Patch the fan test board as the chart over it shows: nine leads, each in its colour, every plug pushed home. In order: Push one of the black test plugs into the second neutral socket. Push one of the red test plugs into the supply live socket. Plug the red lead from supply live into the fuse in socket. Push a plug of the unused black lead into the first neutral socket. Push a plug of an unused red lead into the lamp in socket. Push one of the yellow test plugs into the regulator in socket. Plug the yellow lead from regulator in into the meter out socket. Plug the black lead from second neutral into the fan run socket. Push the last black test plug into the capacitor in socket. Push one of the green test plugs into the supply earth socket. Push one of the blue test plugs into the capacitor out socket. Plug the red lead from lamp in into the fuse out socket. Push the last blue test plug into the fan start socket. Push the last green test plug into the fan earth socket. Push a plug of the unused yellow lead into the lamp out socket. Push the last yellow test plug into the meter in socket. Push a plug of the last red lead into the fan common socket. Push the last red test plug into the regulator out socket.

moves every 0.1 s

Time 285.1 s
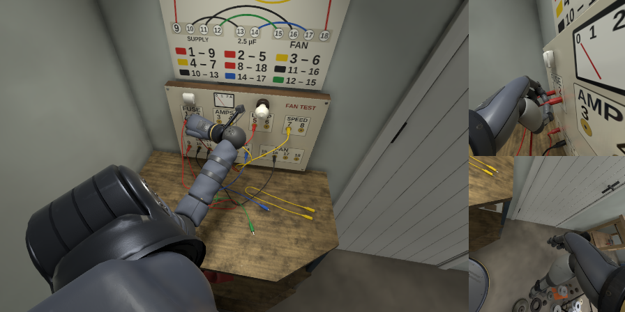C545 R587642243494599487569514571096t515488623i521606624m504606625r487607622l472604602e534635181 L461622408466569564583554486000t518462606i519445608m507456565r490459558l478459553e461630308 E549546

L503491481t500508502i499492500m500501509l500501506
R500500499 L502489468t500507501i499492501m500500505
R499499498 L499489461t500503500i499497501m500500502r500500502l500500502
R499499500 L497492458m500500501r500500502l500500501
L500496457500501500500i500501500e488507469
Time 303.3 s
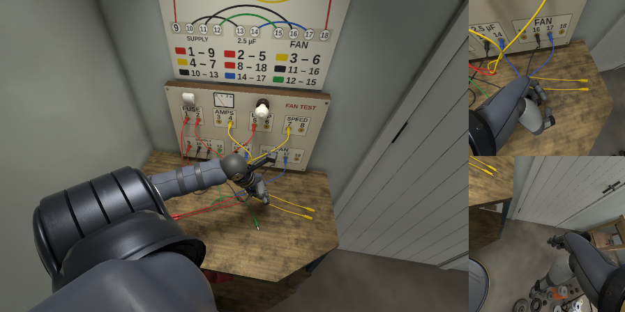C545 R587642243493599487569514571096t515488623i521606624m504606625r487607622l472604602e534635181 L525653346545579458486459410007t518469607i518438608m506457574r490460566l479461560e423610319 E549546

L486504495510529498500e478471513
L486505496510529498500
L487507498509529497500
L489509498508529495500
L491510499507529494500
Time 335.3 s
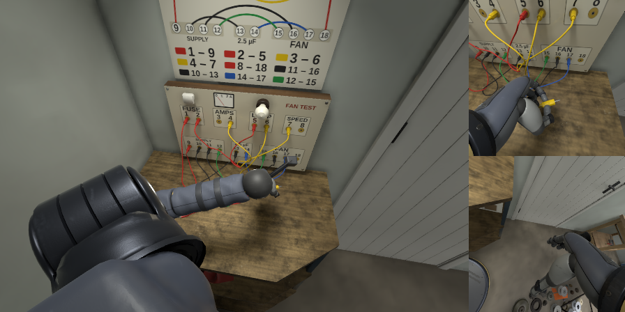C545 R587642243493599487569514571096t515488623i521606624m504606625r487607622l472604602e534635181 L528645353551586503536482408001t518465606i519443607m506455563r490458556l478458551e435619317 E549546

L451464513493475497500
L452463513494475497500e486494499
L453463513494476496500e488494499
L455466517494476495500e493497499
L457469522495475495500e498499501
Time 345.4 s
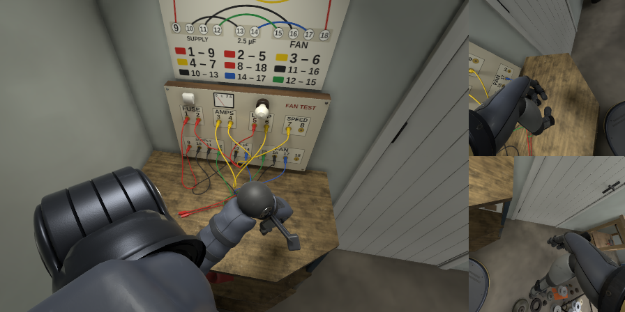C545 R587642243493599487569514571096t515488623i521606624m504606625r487607622l472604602e534635181 L524642317486599496418486444007t517469606i518437608m506457574r490459566l478461559e454635274 E549546

L500500500500500500500
hold
hold
B500500501
B500500506
B500500514
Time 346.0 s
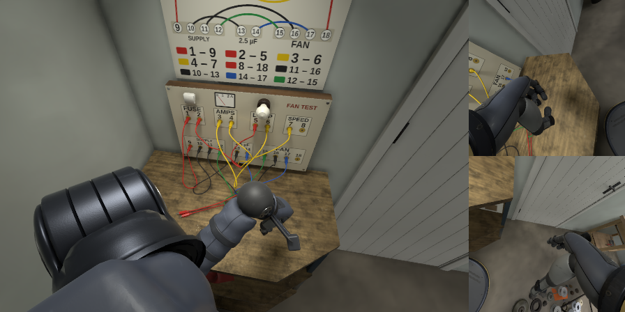C545 R587642243493599487569514571096t515488623i521606624m504606625r487607622l472604602e534635181 L524642317486599496418486444007t517469606i518437608m506457574r490459566l478461559e454635274 E549546

B500500524
B500500532
L499500501 B500500541
R500500501 B500500548
L499500500 B500500556
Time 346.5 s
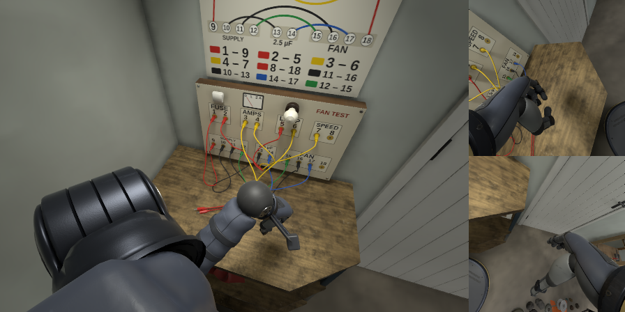C545 R587642243493599487569514571096t515488623i521606624m504606625r487607622l472604602e534635181 L524642317486599496418486444007t517469606i518437608m506457574r490459566l478461559e454635274 E549546

B500500562
L499500500 B500500568
B500500572
R499500501 B500500576
B500500580
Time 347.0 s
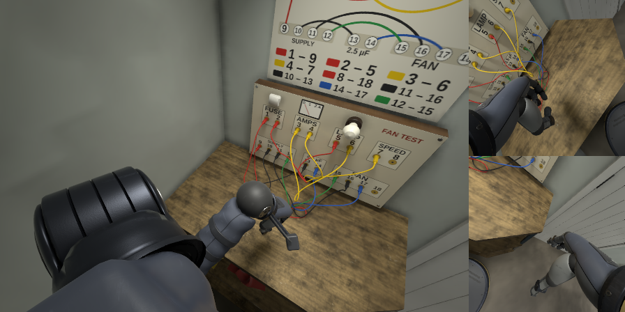C545 R587642244493599487569514571096t515488623i521606624m504606625r487607622l472604602e533635180 L524642317486599496418486444007t517469606i518437608m506457574r490459566l478461559e455635275 E549546

B500500582
B500500583
B500500584
B500500583
B500500581
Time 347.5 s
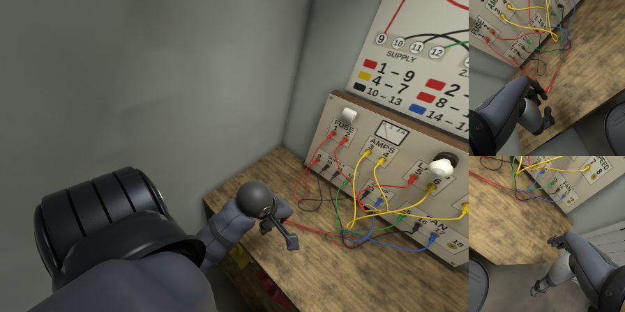C545 R587642244493599487569514571096t515488623i521606624m504606625r487607622l472604602e533635180 L524642317486599495418486444007t517469606i518437608m506457574r490459566l478461559e455635275 E549546

B499500579
B499500576
B500500571
R500499499 B500500564
B500500558
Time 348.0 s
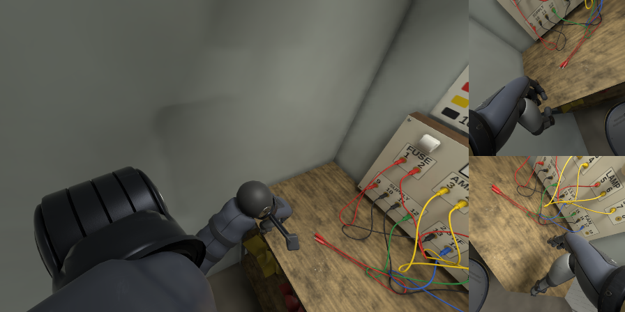C545 R587642243493599487569514571096t515488623i521606624m504606625r487607622l472604602e533635180 L524642317486599495418486444007t517469606i518437608m506457574r490459566l478461559e455635274 E549546

B500500552
B500500545
B500500536
R500500499 B500500528
L501500499 B500500519
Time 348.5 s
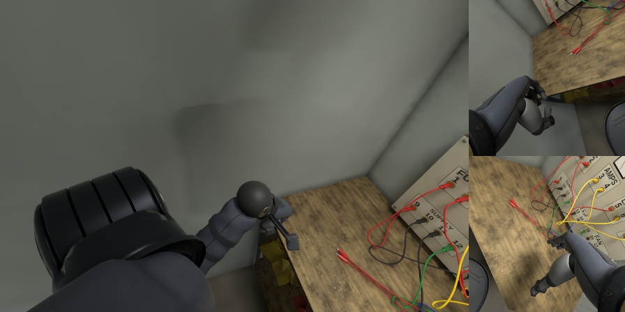C545 R587642243493599487569514571096t515488623i521606624m504606625r487607622l472604602e534635180 L524642317486599495418486444007t517469606i518437608m506457574r490459566l478461559e454635274 E549546

B500500510
R500500499
L501500500
hold
hold
hold
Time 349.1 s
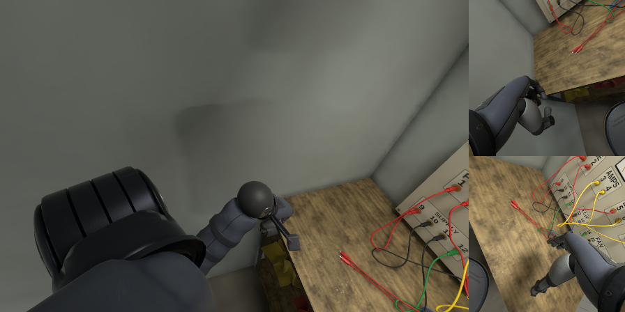C545 R587642243493599487569514571096t515488623i521606624m504606625r487607622l472604602e534635181 L524642317486599496418486444007t517469606i518437608m506457574r490459566l478461559e454635274 E549546

E493500
E472500
E441500
E407500
E379500
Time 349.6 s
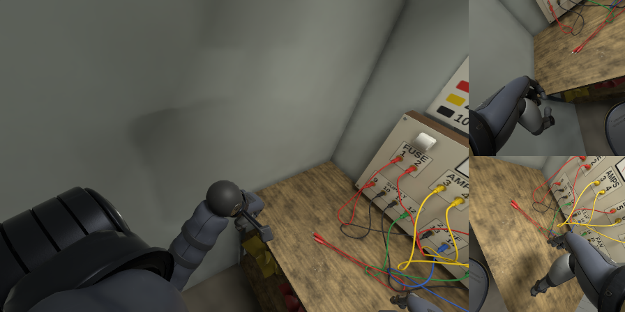C545 R580642266497599486548514587096t515488623i521606624m504606625r487607622l472604602e545635192 L501642321488599492436486425007t517469606i518437608m506457574r490459566l478461559e444635261 E534546

E359500
E351500
E356500
E372500
E399500
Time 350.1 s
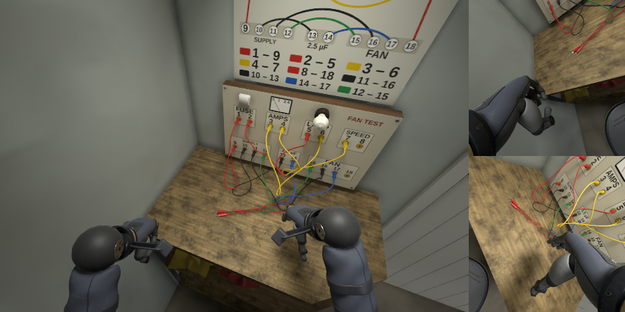C545 R534642313508599487476514596096t515488623i521606624m504606625r487607622l472604602e558635235 L438642299496599486504486401007t517469606i518437608m506457574r490459566l478461559e436635217 E492546

E435500
hold
hold
hold
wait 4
Rm500497500
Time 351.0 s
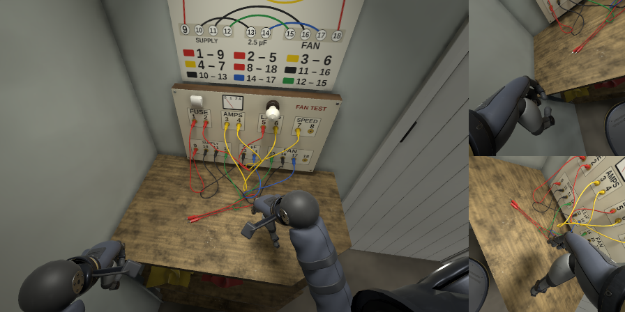C545 R519642318510599489461514591096t515488623i521606624m504606625r487607622l472604602e556635245 L427642289499599485520486403007t517469606i518437608m506457574r490459566l478461559e439635207 E482546

Ri498500500m500480498r500487501l500497502
Ri496500500m500453483r500460494l502476507
Ri495500500m502444459r502439468l506444494
Rm502460454r503448451l507439465
Ri498500500m502484466r502475452l504461454
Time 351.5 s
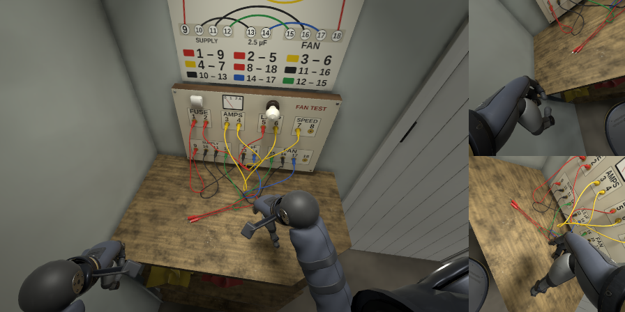C545 R519642318510599489461514591072t515488623i516604624m506545583r490541584l478541585e556635245 L427642289499599485520486403007t517469606i518437608m506457574r490459566l478461559e439635207 E482546

Rr501495473l502489464
Rl500500488
Rt500501500i500498500l501501494
R486507507499501504500t500510501i500490501r500500499e506500509
R466516517499503509500t500513501i500488501e513500523
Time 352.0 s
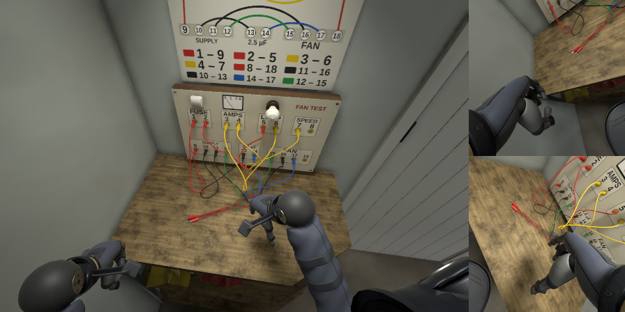C545 R515644320506599488461513591063t515493624i516598625m506544574r490540566l479539560e557635247 L427642289499599485520486403007t517469606i518437608m506457574r490459566l478461559e439635208 E482546

R453519524498504512500t500514499i499485494e514499534
R449515525498504514500t500512493i500486488e511497540
R449512525498504514500t500513486i501486483e507495540
R450513524499505514500t500511484i501489488e502495536
R452517523499505514500t501512488i501490494e496496527
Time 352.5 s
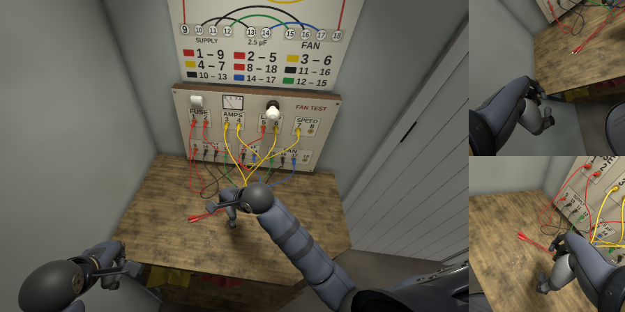C545 R488652333481597485466508594031t516514610i516576608m506544574r490540566l479539559e561634266 L427642289499599485520486403007t517469606i518437608m506457574r490459566l478461559e439635207 E482546

R454521521499504515500t501512494i501490499e492497520
R458525520500504514500t501510498i501488500e494496517
R462530518500504513500t501510500i500495500e494497514
R470534514500504512500i501495500e496497511
R479536510500503510500t501505500e495500504
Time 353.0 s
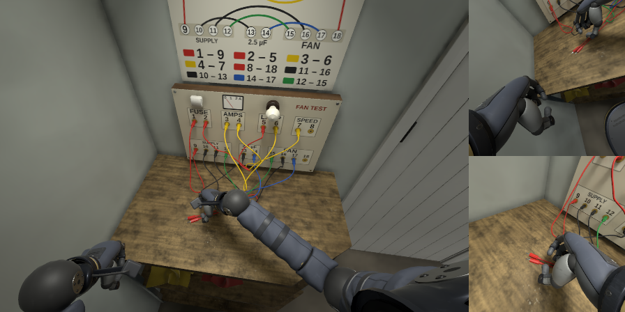C545 R469665342461591486471502596012t517528607i517565608m506544574r490540566l479539559e558632275 L427642289499599485520486403007t517469606i518437608m506457574r490459566l478461559e439635207 E482546

R488527506501502507500t500498500e495501498
R494514502t500502497i501491496m500500498r500500498l500500499
R498505501t500501500i500499500m500499500r500500501l500500501
R500502500500501500500t501505498i501495498m500500499r500500499l500500499
Rt500499501i499504502m500500501r500500501l501500500
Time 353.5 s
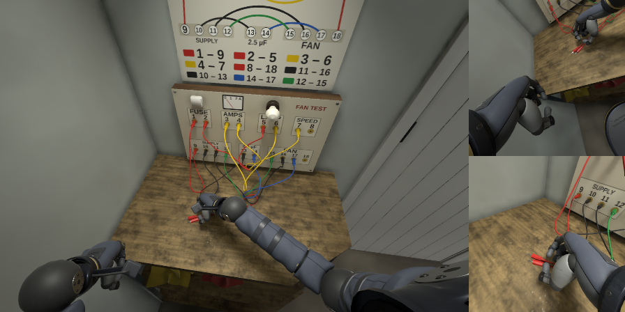C545 R465673344455588487473500596005t518532605i519559606m506543573r490540565l479539559e556632275 L427642289499599485520486403007t517469606i518437608m506457574r490459566l478461559e439635207 E482546

Rt500500501
Rl500500501
R493503501496500499500e495497510
R483508503490501498500e487493523
R478510505488501497500e481490530
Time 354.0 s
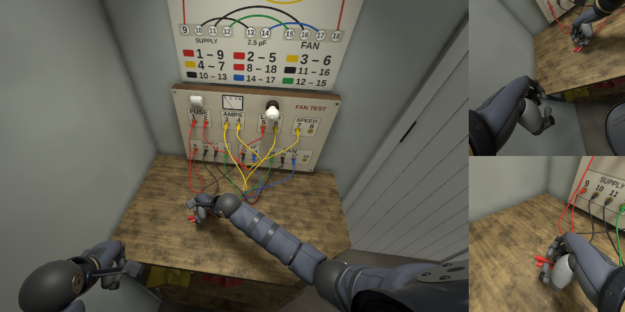C545 R460675344456588480474509596007t517531607i518563608m506544574r490540566l478539560e553631280 L427642289499599485520486403007t517469606i518437608m506457574r490459566l478461559e439635207 E482546

R479511504488501497500e481489529
R484512503490501497500e483490521
R490512501494501498500
R495510500497500499500
R499506500
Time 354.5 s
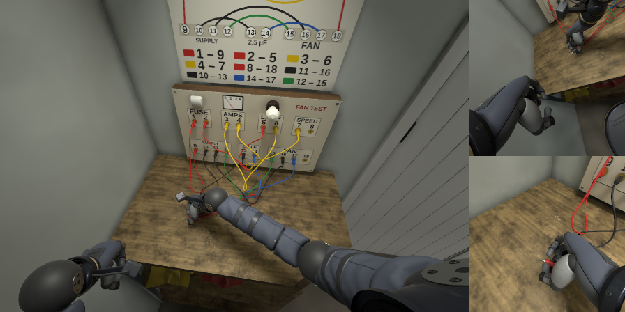C545 R455681345459586469475522594007t518531607i518563608m506544574r490540566l478539560e545627288 L427642289499599485520486403007t517469606i518437608m506457574r490459566l478461559e439635207 E482546

R500503501501501500500
R501502502503502501500
R501501503503504501500
R502501504502506500500
R501501505501507500500
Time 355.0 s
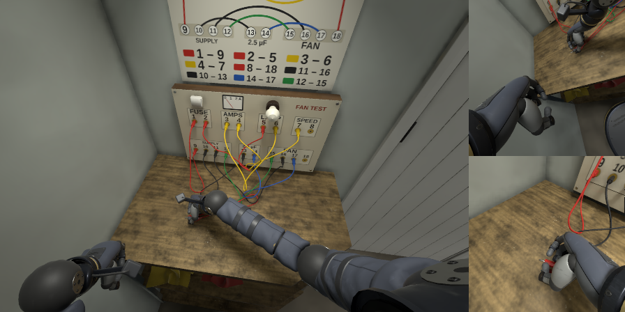C545 R455682347457587475482519596007t518531607i518563608m506544574r490540566l478539560e545628287 L427642289499599485520486403007t517469606i518437608m506457574r490459566l478461559e439635207 E482546

R502501505502507501500
R502501505503508501500
R503501505504508500500
R503501505504508500500
R502502505503508500500t499501500
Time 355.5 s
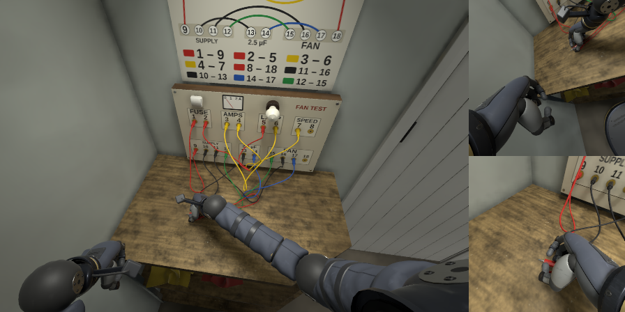C545 R456682349454587485494514599007t518531607i518563608m506544574r490540566l478539560e543630282 L427642289499599485520486403007t517469606i518437608m506457574r490459566l478461559e439635207 E482546

R502502505502508500500
R503502505503508500500
R504502505506507500500t499501499
R506503505510507499500
R505504504509505499500
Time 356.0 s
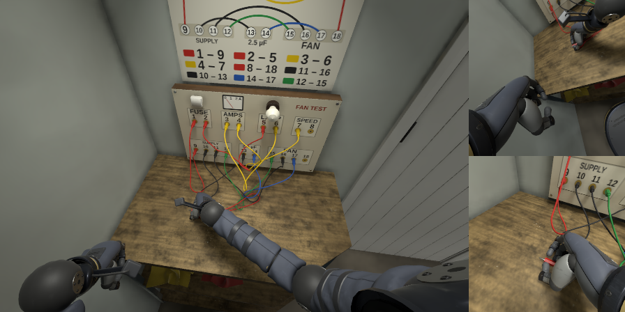C545 R458683353453588502509502600006t518532606i518563608m506544574r490540566l478539560e541632277 L427642289499599485520486403007t517469606i518437608m506457574r490459566l478461559e439635207 E482546

hold
hold
Rt498500500m500500501
hold
hold
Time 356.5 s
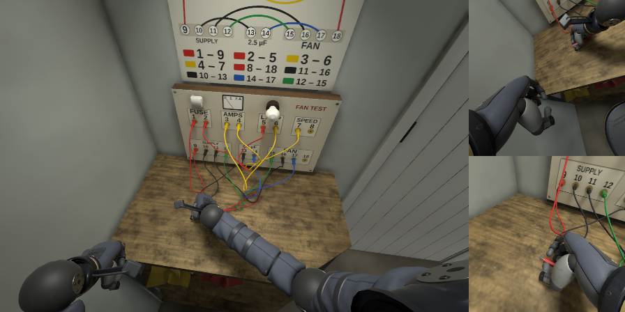C545 R458683354453588504510500600007t517532606i518563608m506544574r490540566l478539560e540632275 L427642289499599485520486403007t517469606i518437608m506457574r490459566l478461559e439635207 E482546

Rt499500501
hold
Rm500500502
hold
hold
R500501498
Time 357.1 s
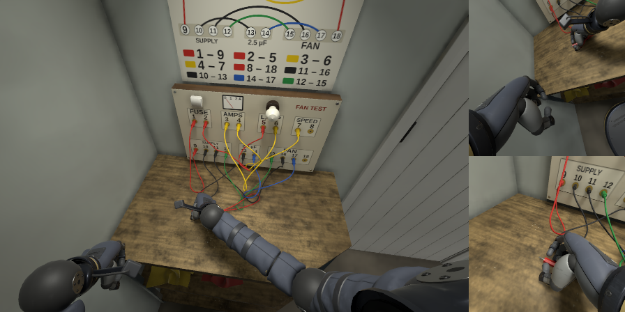C545 R458683354453588504510500600007t517531607i518563608m506544574r490540566l478539560e540632275 L427642289499599485520486403007t517469606i518437608m506457574r490459566l478461559e439635207 E482546

R499499497
R501499497500502500500e504501499
R505499497500505500500e505501499
R508500498500507500500e504501497
R508500499500508500500t500501500m499500500e502501496
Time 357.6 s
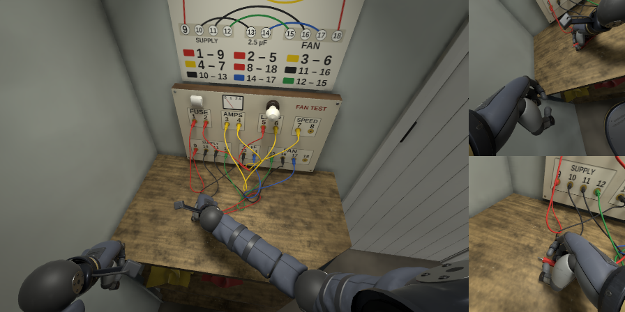C545 R460682352454588507516500599007t517531607i518563608m506544575r490540566l478539560e542632274 L427642289499599485520486403007t517469606i518437608m506457574r490459566l478461559e439635207 E482546

R505502499m500500499e501501497
R501504500501502500500e500500499
Rt501500500
R500502500500500500500
R500502500t500499500
